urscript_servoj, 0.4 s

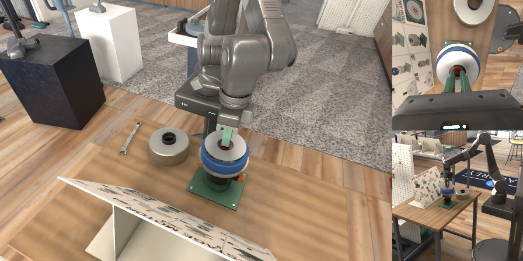R joints -34 29 88 0 63 116, 479 207 202, 0 0 -100, -99 -14 0, 12. Torso joints 453. Base. Camera 884 290 614, -67 -28 -69, -42 91 4
servoj([-0.5968, 0.5054, 1.5364, 0.0012, 1.1029, 2.0275])
rq_move(228)
set_torso([0.453])
set_base([0.000, 0.000, 0.0000])

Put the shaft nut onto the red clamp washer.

servoj([-0.5952, 0.5066, 1.5358, 0.0015, 1.0999, 2.8277])
rq_move(193)
set_base([0.000, 0.000, -0.0002])
